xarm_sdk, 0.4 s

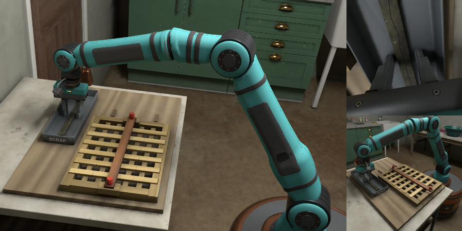R 902 -238 784, 0 0 -100, 100 -8 0, 35. Camera 585 1082 1621, -3 -85 -52, -100 -1 8
arm.set_servo_cartesian([901.7, -238.4, 784.1, 180.0, 0.0, 85.4])
arm.set_gripper_position(268)

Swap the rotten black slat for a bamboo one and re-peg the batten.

arm.set_servo_cartesian([900.9, -238.3, 808.1, 179.9, -0.1, 85.3])
arm.set_gripper_position(577)
